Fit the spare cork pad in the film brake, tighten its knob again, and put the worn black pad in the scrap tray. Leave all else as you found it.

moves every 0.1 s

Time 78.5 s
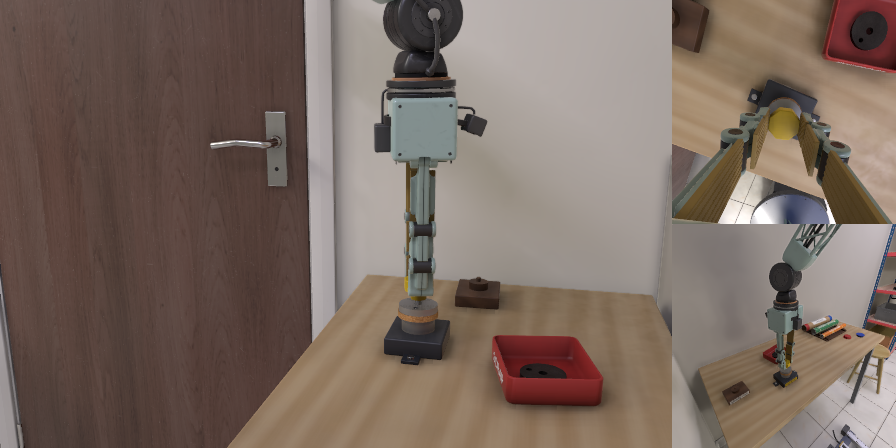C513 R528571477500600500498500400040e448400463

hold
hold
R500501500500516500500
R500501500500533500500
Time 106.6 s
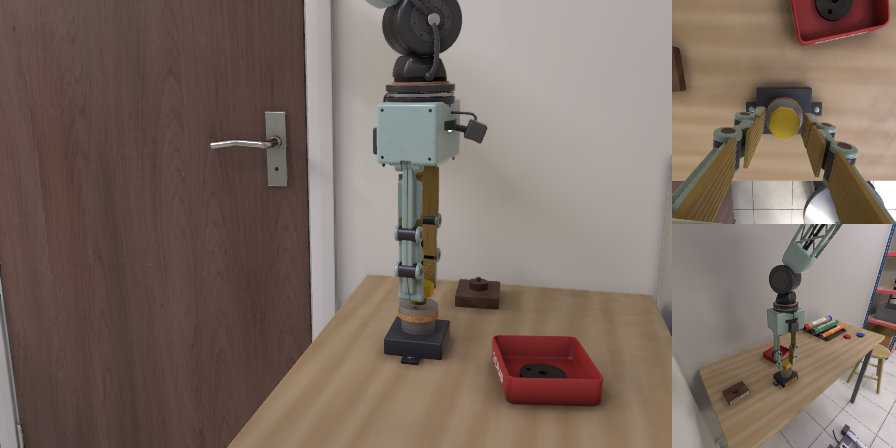C513 R528572477500600499460500409051e448401464

hold
hold
hold
hold
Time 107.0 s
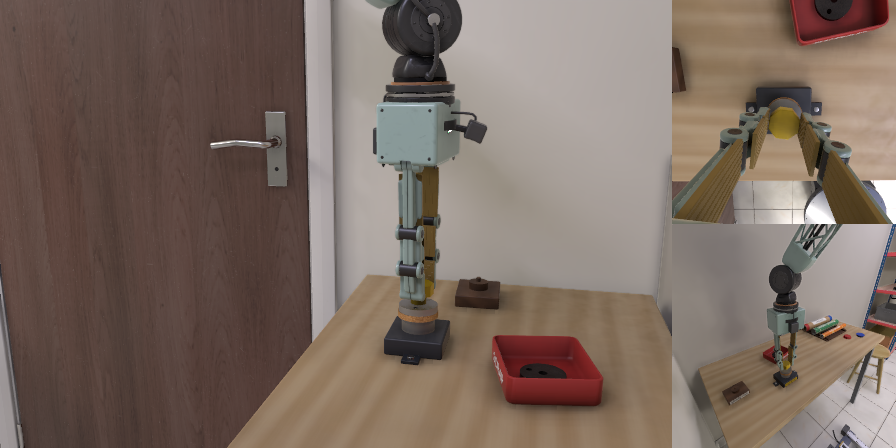C513 R528572477500600499459500409040e448401464

hold
hold
hold
R500500500500517500500
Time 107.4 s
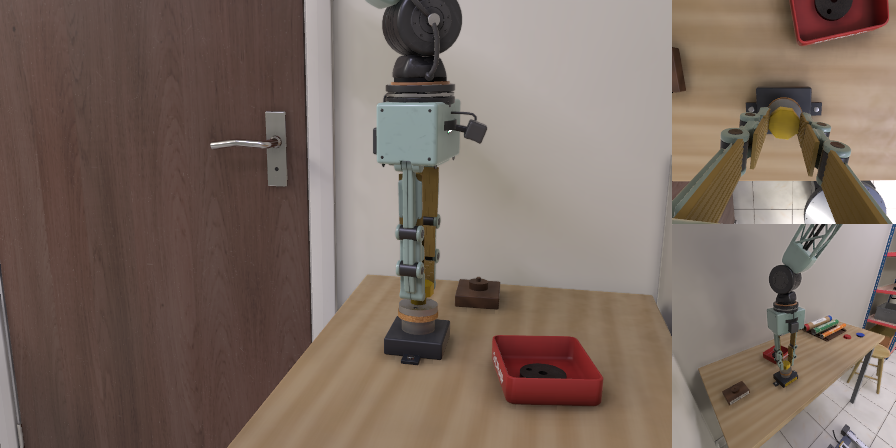C513 R528572477500600499457500410040e448401464

R500500500500534500500
R500500500500540500500
R500500500500540500500
R500500500500541500500
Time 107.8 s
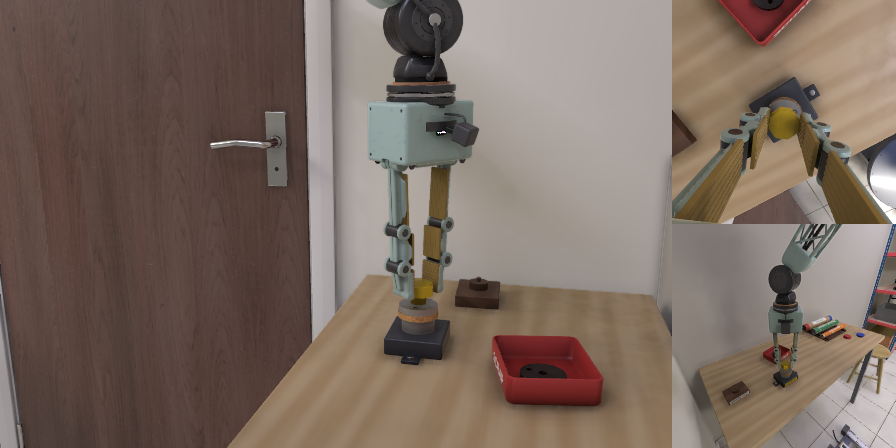C513 R528572477500600499418500443040e448401464

R500500500500541500500
R500500500500540500500
R500500500500540500500
R500500500500541500500
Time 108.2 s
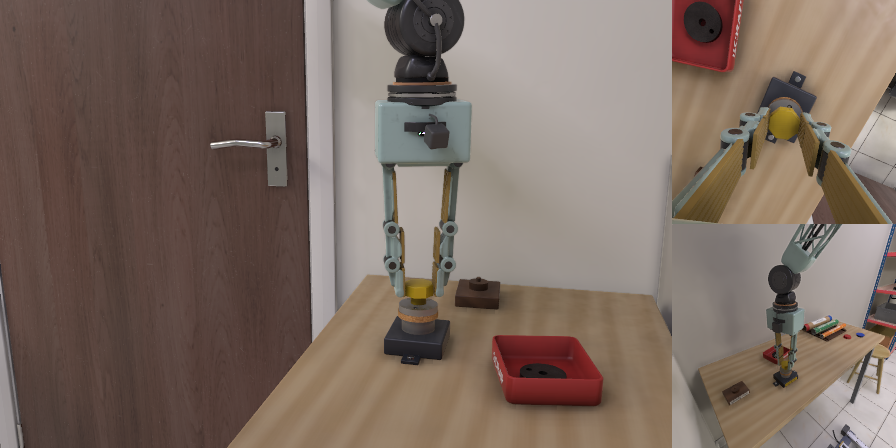C513 R528572477500600499400500507040e449401464

R500500500500542500500
R500500500500542500500
R500500500500542500500
R499500500500542500500
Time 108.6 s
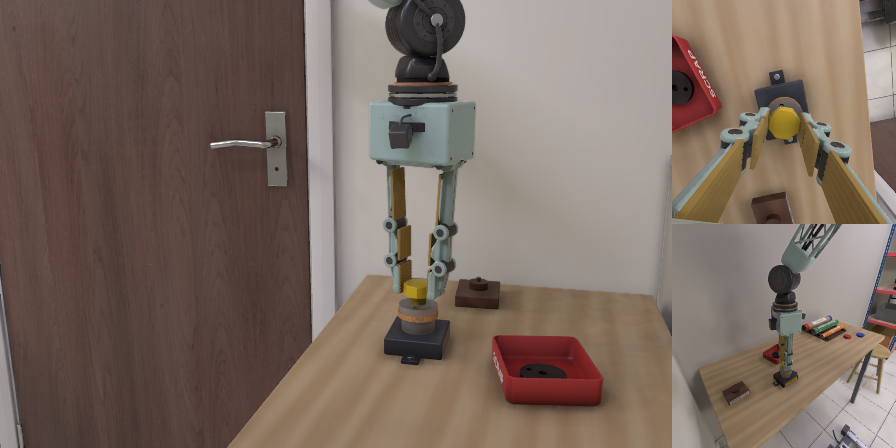C513 R528572477499600500424500565040e449402463

R499500500500542500500
R499500500500542500500
R499500500500542500500
R499500500500542500500
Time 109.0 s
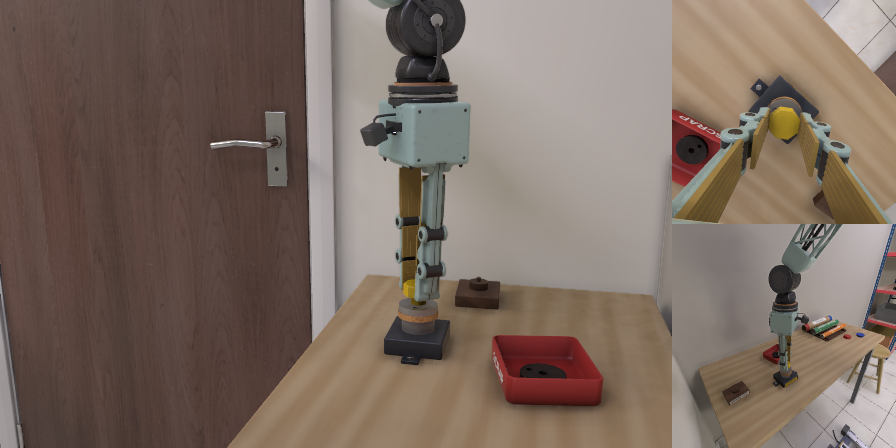C513 R528572477499600500469500595040e449402463

R499500500500542500500
R499500500500542500500
R499500500500542500500
R499500501500541500500
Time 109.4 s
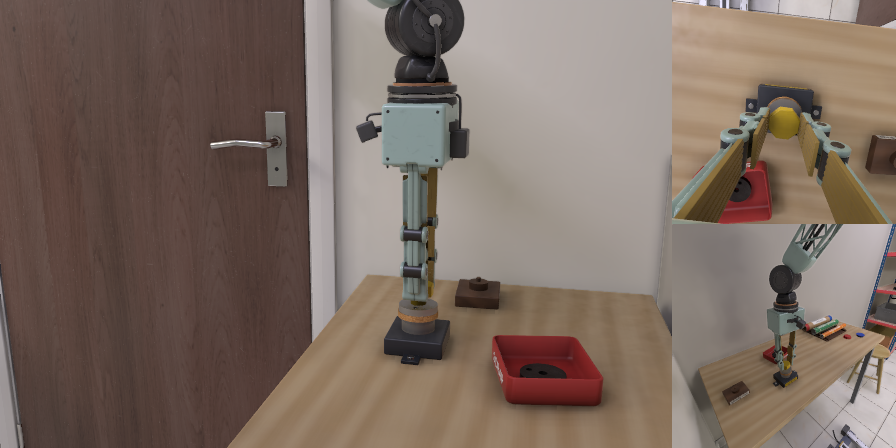C513 R528572477500600501538499592040e449401463

R499500501500541500500
R499500501500540500500
R499500501500540501500
R500500501500540501500
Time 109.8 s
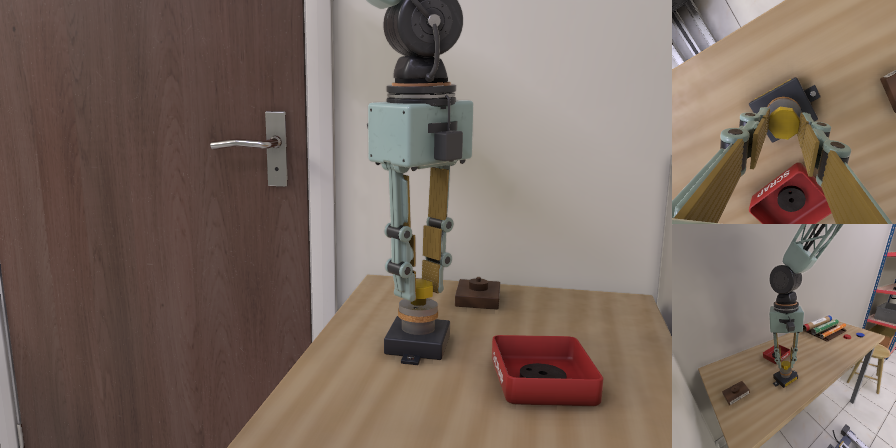C513 R528572477500600501584499555040e448401463

R500500501500541500500
R500500501500541501500
R500500501500540501500
R500500501500540500500
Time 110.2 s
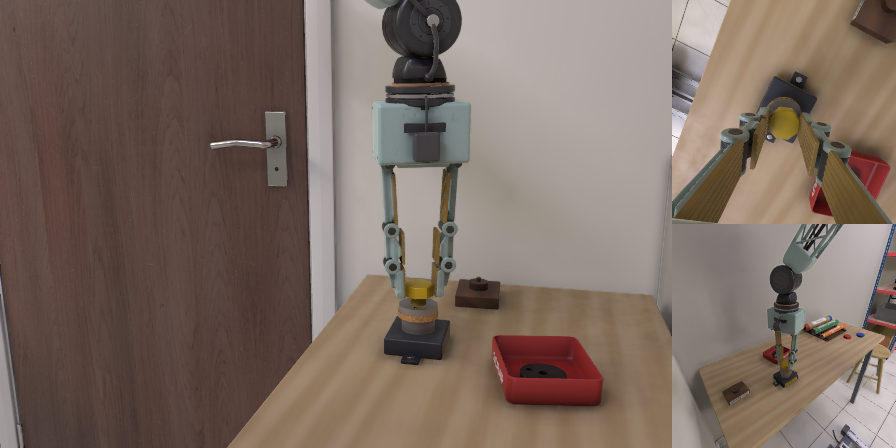C513 R528572477501600500600499497040e448401463

R500500501500540501500
R500500501500540501500
R500500501501540500500
R500500501501541500500
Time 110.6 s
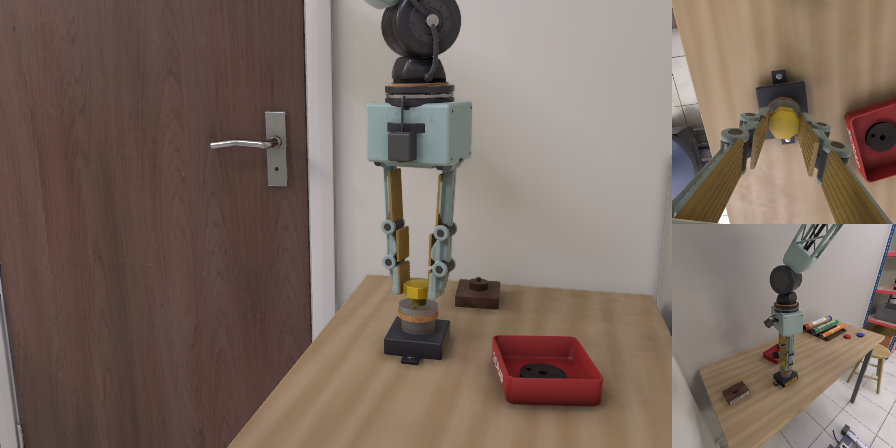C513 R528572477501600500581499441040e448401463

R500500501501541500500
R500500501501540500500
R500500501501536500500
R500500501501522500500
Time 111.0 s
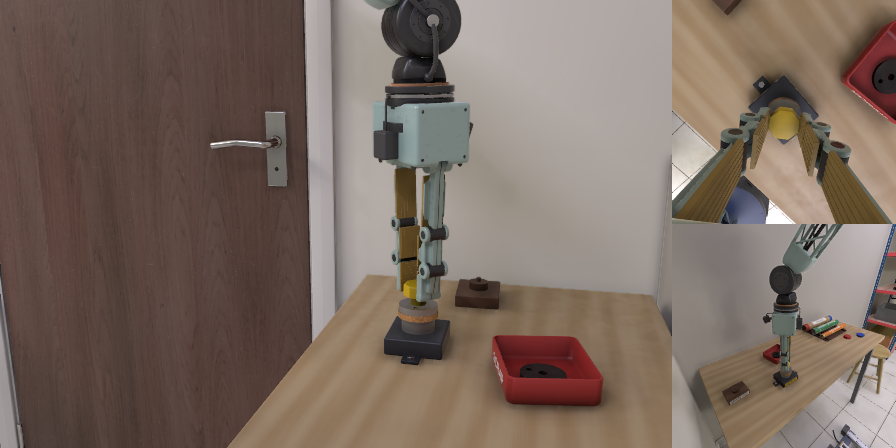C513 R528572477501600500538499407040e448401464

hold
hold
R500500500500500500511
hold
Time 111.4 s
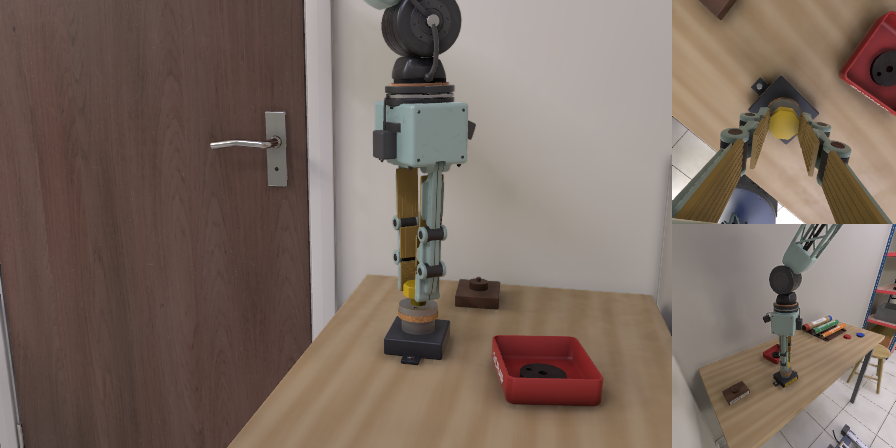C513 R528572477501600499535499406044e448401464

hold
R501500500501499500500
hold
R500500500500489500500
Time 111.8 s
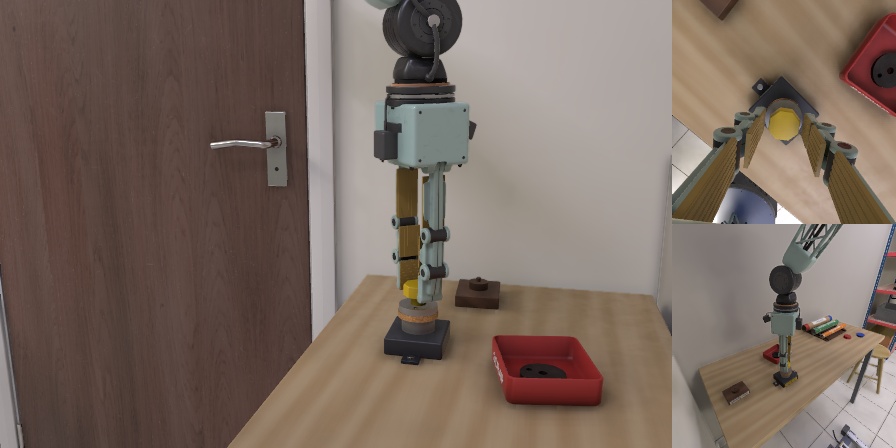C513 R528572477501600500536500407051e448401463

R499500500500473500500
R500500500500463500500
R500500500500460500500
R500500500500459500500
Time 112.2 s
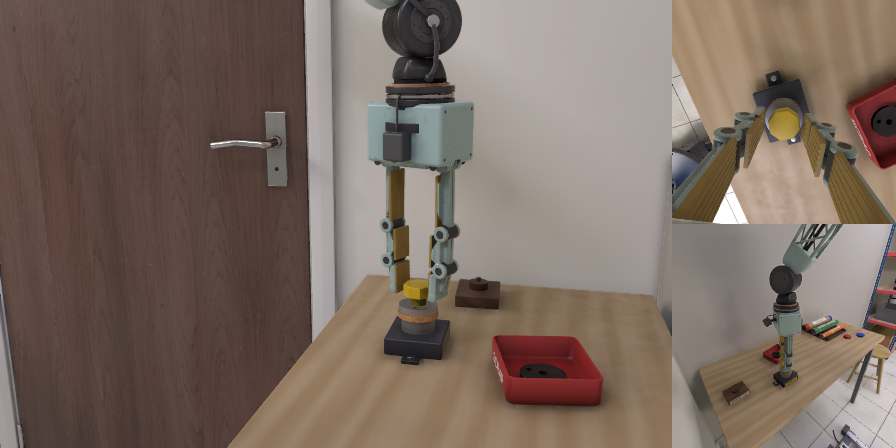C513 R528572477501600500580500440051e448401463

R500500500500459500500
R500500500500460500500
R500500500500460500500
R500500500500460500500
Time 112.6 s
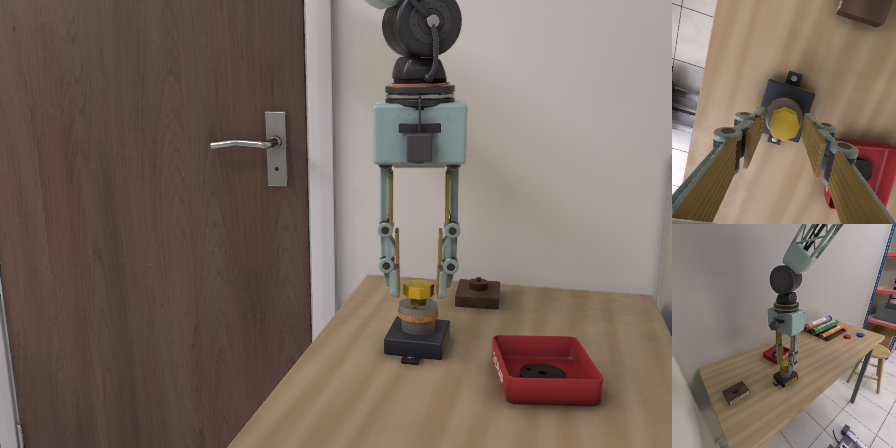C513 R528572477500600500599500488051e448401463

R500500500500460500500
R500500500500460500500
R500500500500460500500
R500500500500460500500
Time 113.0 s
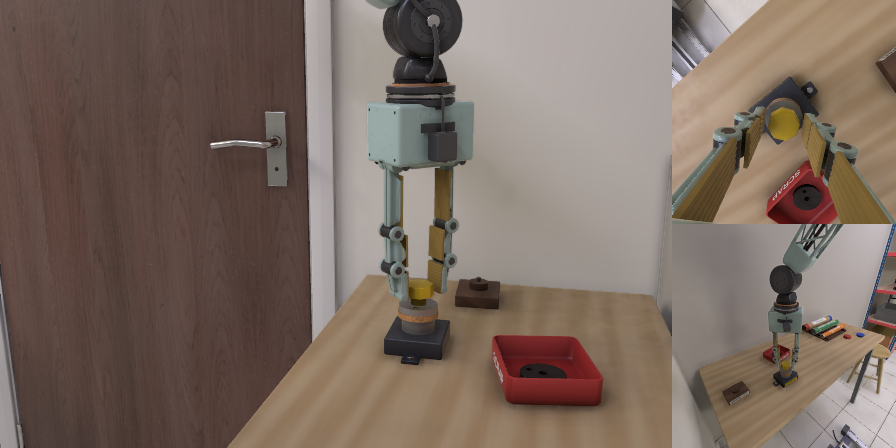C513 R528572477500600501585499553051e448401463

R500500500500459500500
R500500500500459500500
R500500500500460500500
R500500500500459500500
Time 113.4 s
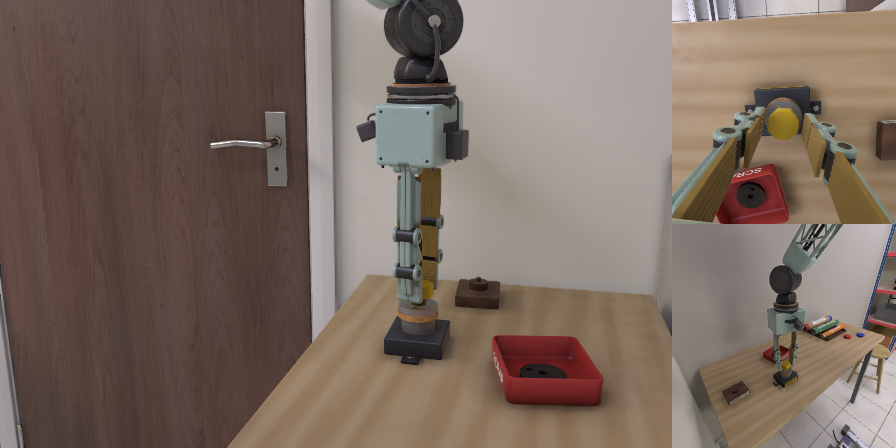C513 R528572477500600501539499592051e449401463

R500500500500459500500
R500500500499458500500
R500500500499458500500
R500500500500459500500
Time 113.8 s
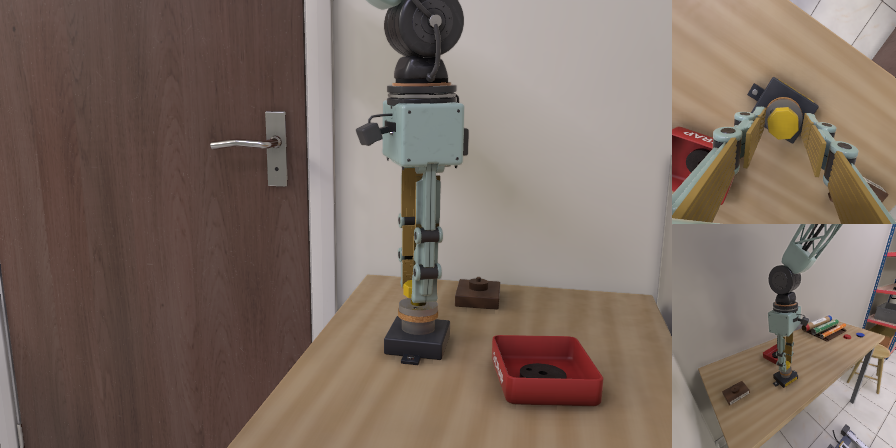C513 R528572477500600500477500597051e449401463

R500500499500459500500
R500500500500458500500
R500500500500458500500
R500500500500458500500
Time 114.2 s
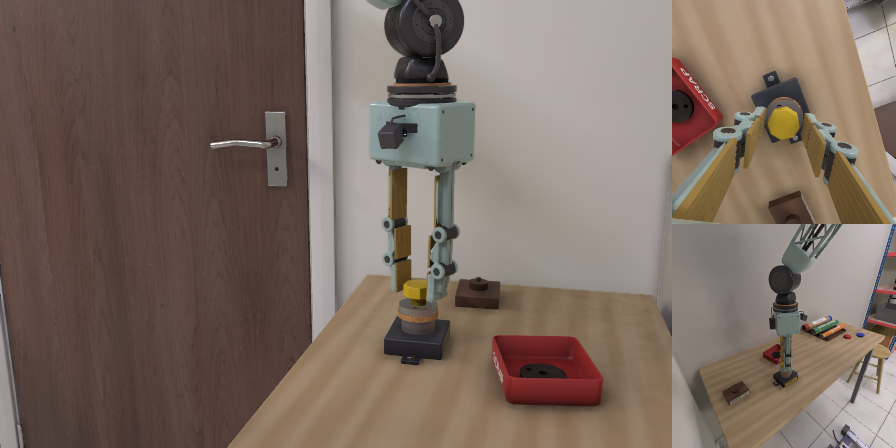C513 R528572477500600500425500566051e449402463

R500500500500461500500
R500500500500475500500
hold
hold
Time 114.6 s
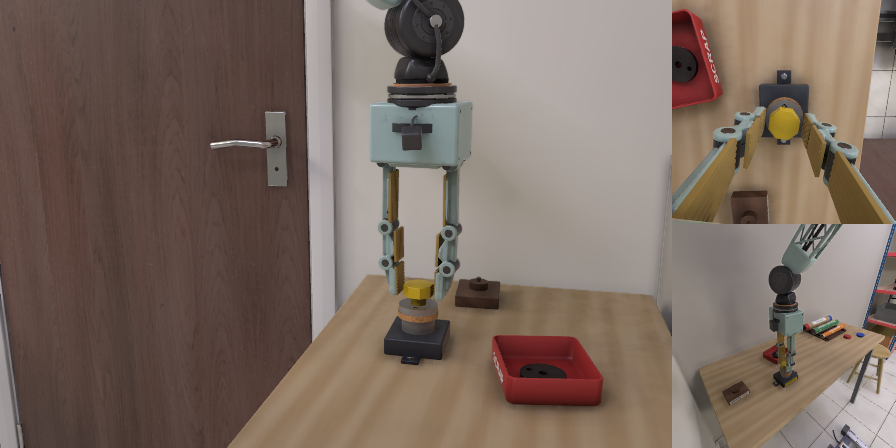C513 R528573477500600500408500540051e449402463

R500500500500501500480
hold
hold
hold
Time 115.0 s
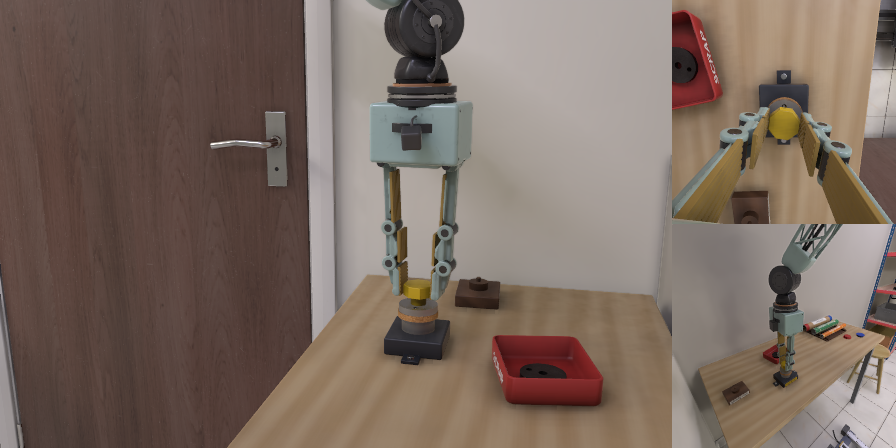C513 R528573477500600500409500541041e449402463

hold
hold
hold
hold
R500500500500517500500
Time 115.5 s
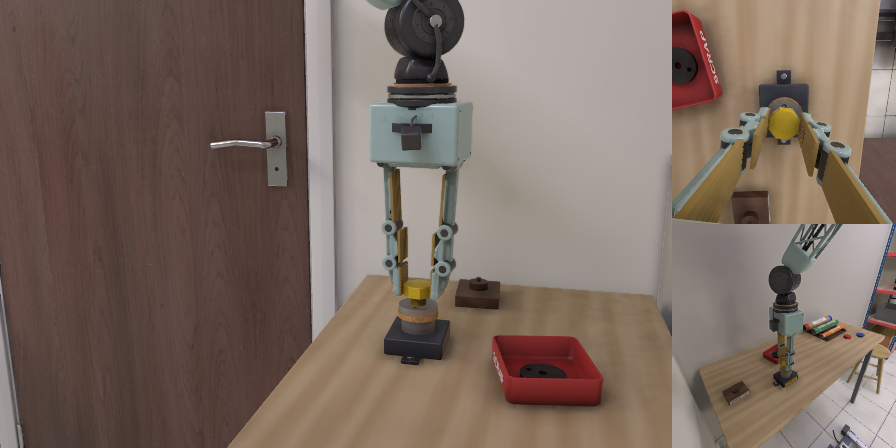C513 R528573477500600500409500541040e449402463

R500500500500534500500
R500500500500541500500
R500500500500540500500
R500500500500540500500
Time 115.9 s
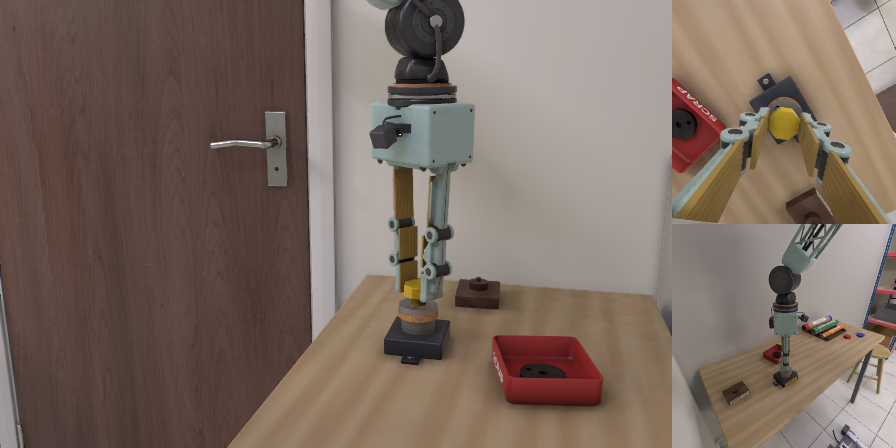C513 R528573477500600500450500586040e449402463

R500500500500541500500
R500500500500541500500
R500500500500541500500
R500500500500541500500
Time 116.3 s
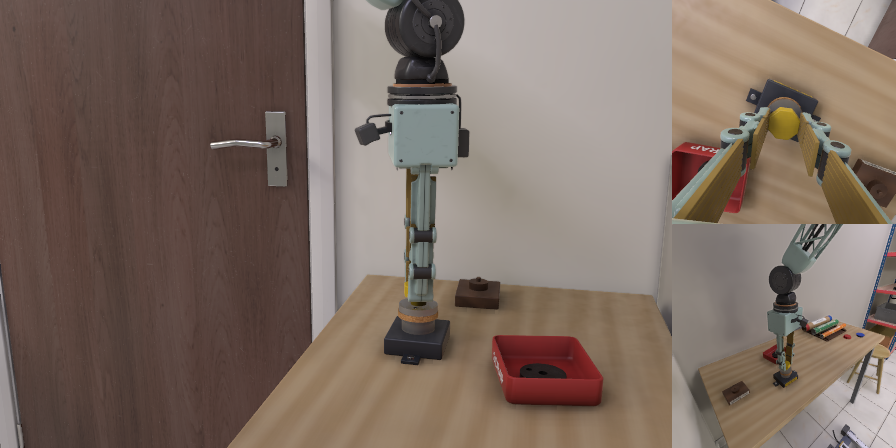C513 R528573477500600500509500600040e449402463

R500500500500541500500
R500500500500541500500
R500500500500541500500
R500500500500540500500
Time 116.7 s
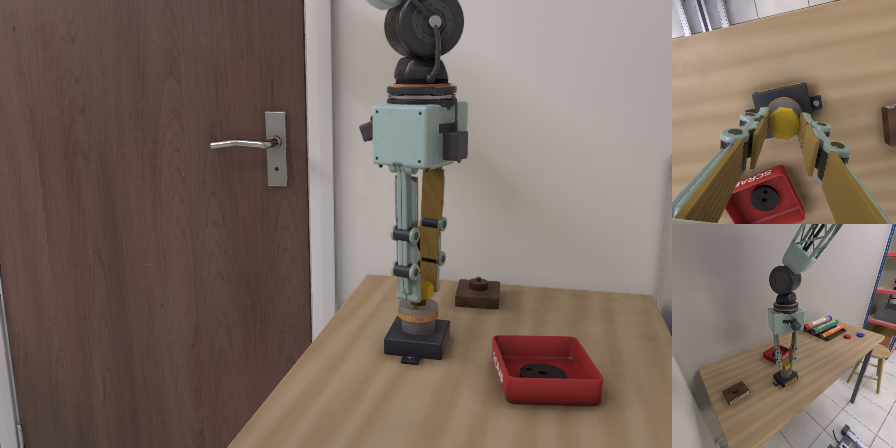C513 R528573477500600500558500581040e449402463

R500500500500541500500
R500500500500541500500
R500500501500541500500
R500500501500541500500
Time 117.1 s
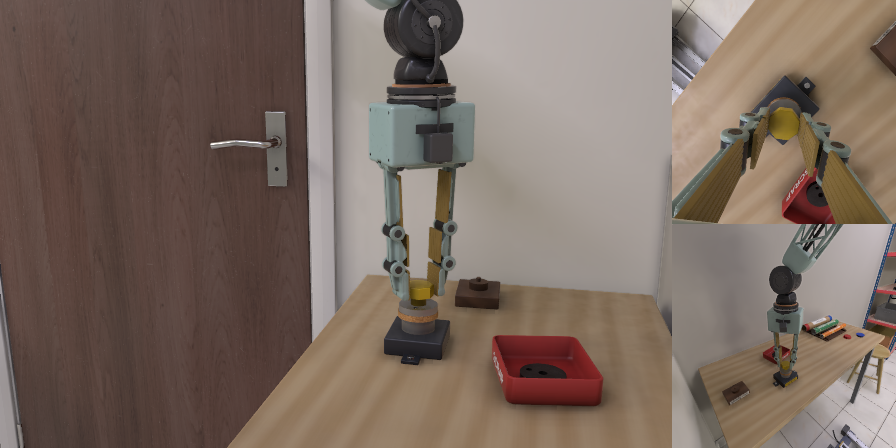C513 R528573477500600500597500525040e449401463

R500500500500540500500
R500500500500535500500
R500500500500528500500
R500500501500523500500
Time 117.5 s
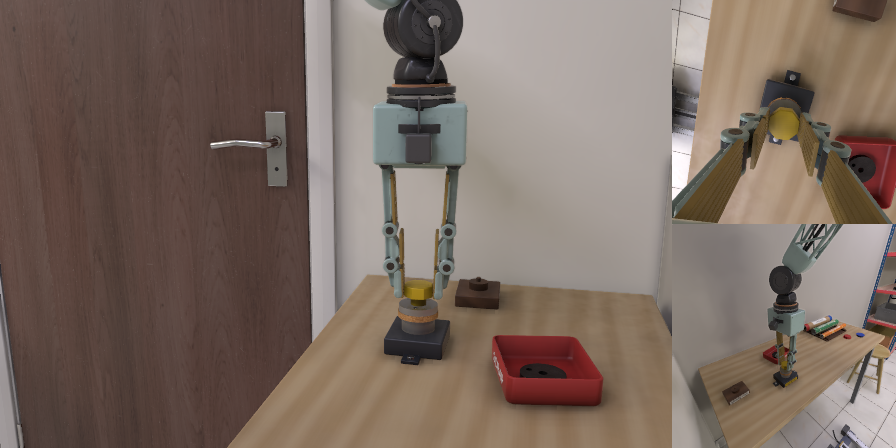C513 R528573477500600500598500481040e449401463

R500500500500519500500
R500500500500512500500
hold
R500500501500504500500
hold
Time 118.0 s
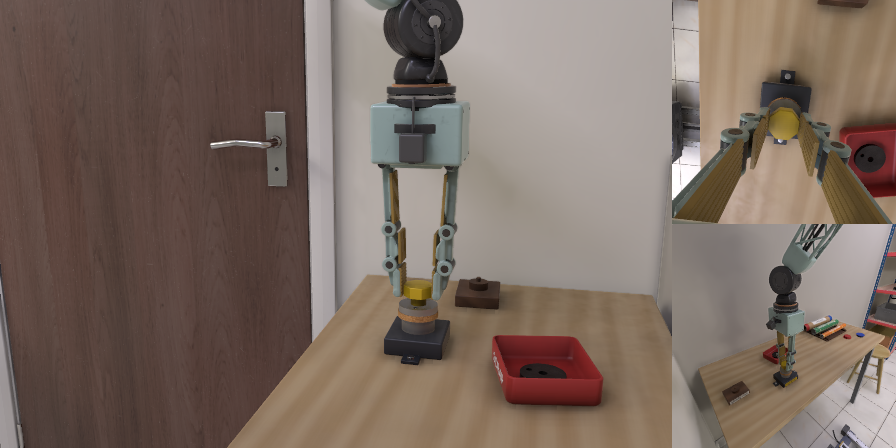C513 R528573477500600500595500470040e449402463

R500500500500504500530
hold
hold
hold
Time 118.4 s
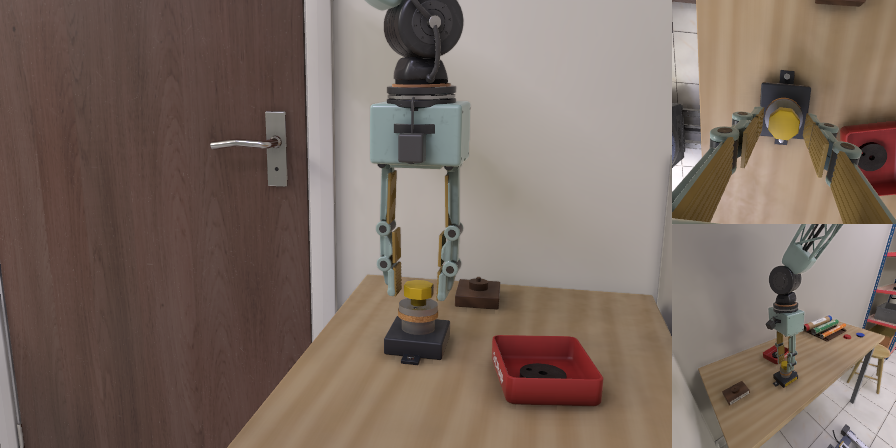C513 R528573477500600500595500468056e449402463

hold
hold
R500499500
R500492500
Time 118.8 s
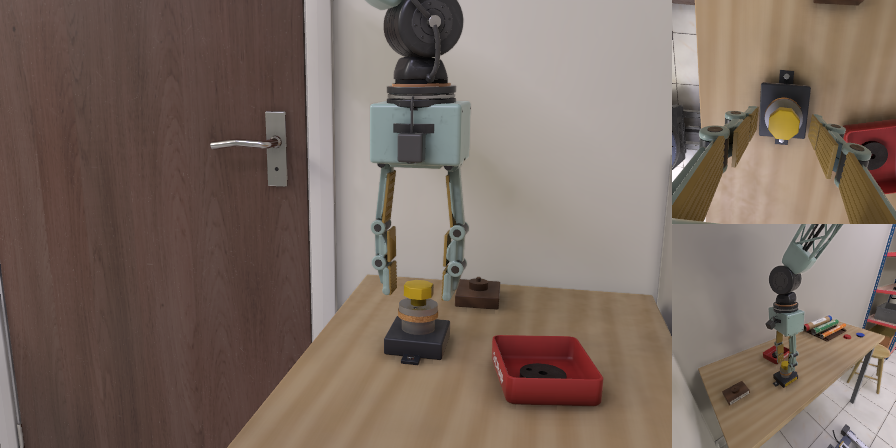C513 R528572477500600500594500466070e449401463

R500482500
R500469500
R500460500
R500455500
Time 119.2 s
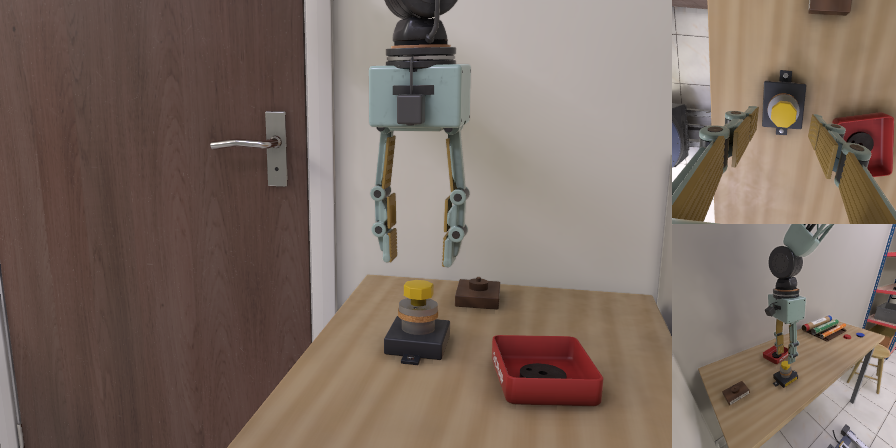C513 R528558477501600500594499466070e443394462

R500458500
R500468500
R500478500
R500489500
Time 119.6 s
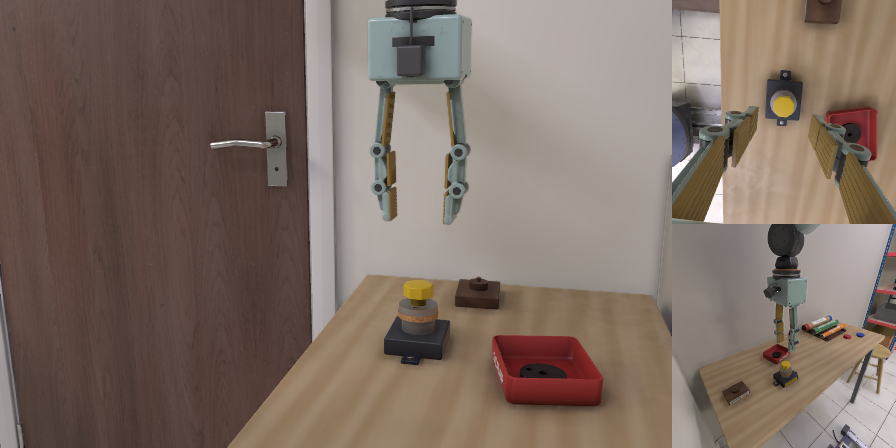C513 R528546477501600500594499466070e437387461

R500496500
hold
hold
hold
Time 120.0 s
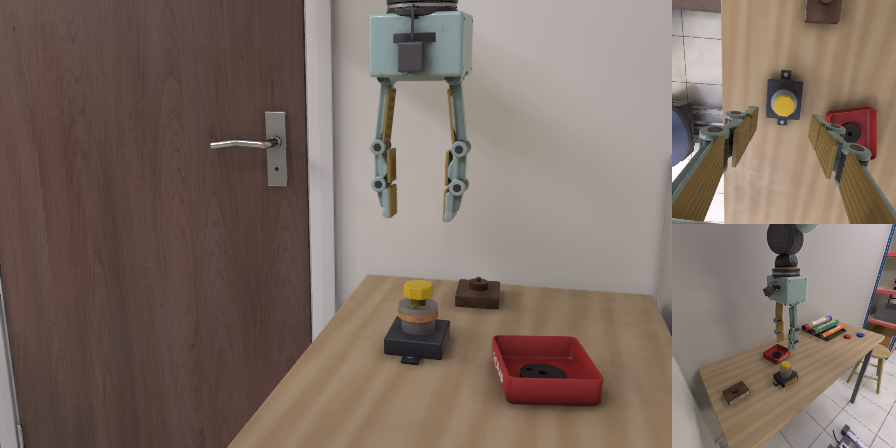C513 R528545477500600500594500466070e437387461

hold
hold
hold
hold
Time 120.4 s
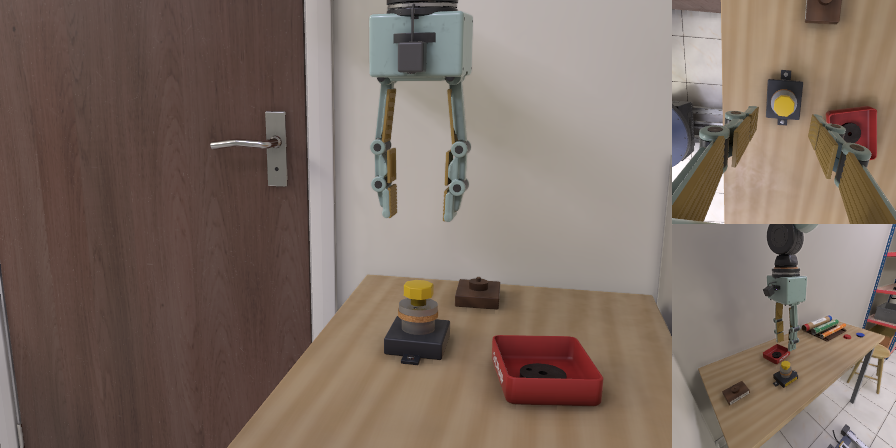C513 R528545477500600500594500466070e437387461

hold
hold
hold
hold
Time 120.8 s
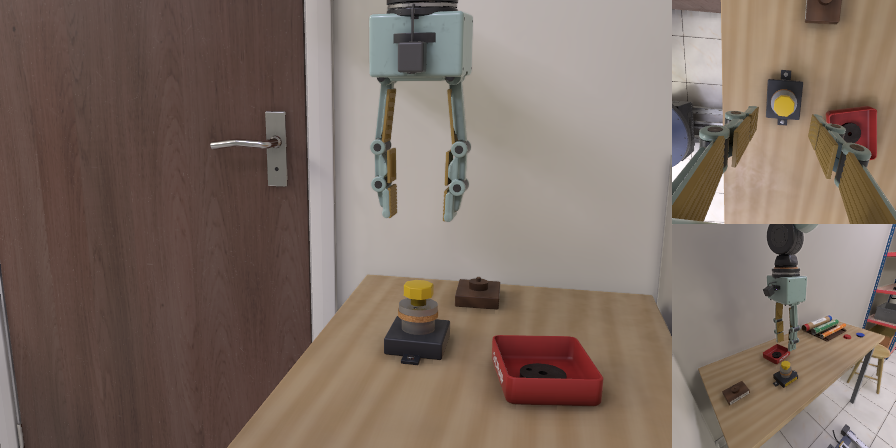C513 R528545477500600500594500466070e437387461

done
